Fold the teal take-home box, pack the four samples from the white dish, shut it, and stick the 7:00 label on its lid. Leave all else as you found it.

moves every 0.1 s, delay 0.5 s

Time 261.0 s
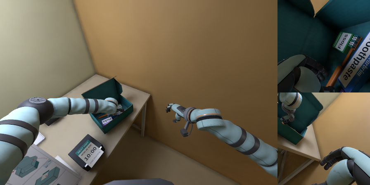C544 R537616329490597522459476588043t512511604i518567606m503567606e612597260 L441653360478597491538500407023t513478604i518443606m504443605e410568302 E498540

L538469469500498500500
L539465470499497500500
L539462472499496500500
L539460473499495500500
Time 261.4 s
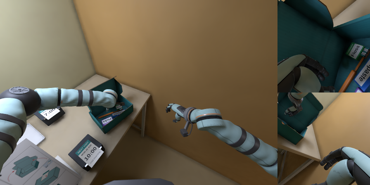C544 R537616329490597522459476588043t512511604i518567606m503567606e612597260 L446635356478597491538500407023t513478604i518443606m504443605e409557303 E498540

L539459473499495501500
L530468479499496501500
L514484489
L502495497
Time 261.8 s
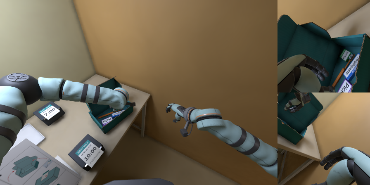C544 R537616329490597522459476588043t512511604i518567606m503567606e612597260 L463621344478597491540500409023t513478604i518443606m504443605e418546306 E498540

hold
hold
hold
hold
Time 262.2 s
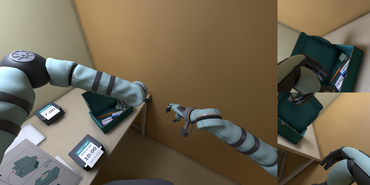C543 R537616329490597522459476588043t512511604i518567606m503567606e612597260 L477607334478597489546500411023t513478604i518443606m504443605e429534307 E498540

L501498498
hold
L499499499
hold
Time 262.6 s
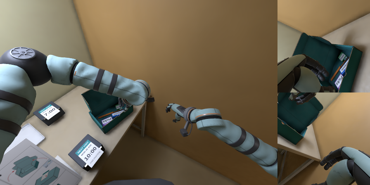C544 R537616329490597522459476588043t512511604i518567606m503567606e612597260 L477607334478597489546500411023t513478604i518443606m504443605e430534307 E498540

hold
hold
Re488518494
R499498499e474536487
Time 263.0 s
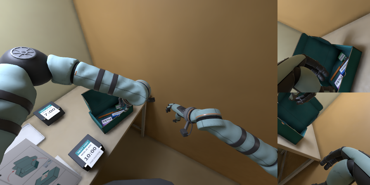C544 R537616329490597522459476588043t512511604i518567606m503567606e612597260 L477606334478597489546500411023t513478604i518443606m504443605e429534307 E498540

Re466541485
Re461539486
Re456536487
Re452532488
Re449527490
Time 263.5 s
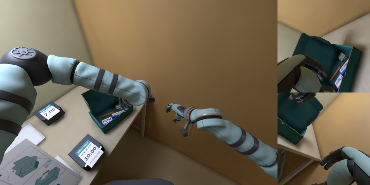C544 R537616329490597522459476588043t512511604i518567606m503567606e607605257 L477606334478597489546500411023t513478604i518443606m504443605e429534307 E498540

Re445523492
Re442517494
Re454510496
hold
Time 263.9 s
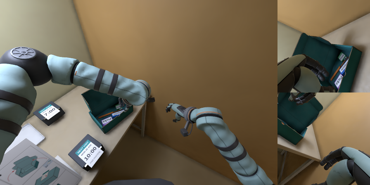C544 R537616329490597522459476588043t512511604i518567606m503567606e588621251 L477606334478597489546500411023t513478604i518443606m504443605e430534307 E498540

hold
hold
B500499502
B502496508
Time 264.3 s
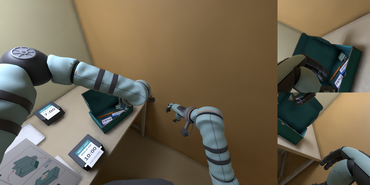C544 R537616329489597522459476588043t512511604i518567606m503567606e565628248 L477606334478597489546500411023t513478604i518443606m504443605e430534307 E498540

B504491518
B506485528
B508479538
B510474548
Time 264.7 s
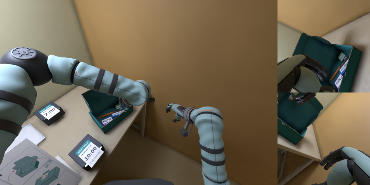C543 R537616329490597522459476588043t512511604i518567606m503567606e564628248 L477607334478597489546500411023t513478604i518443606m504443605e430534307 E498540

B512470556
B514467562
B516464568
B517462573
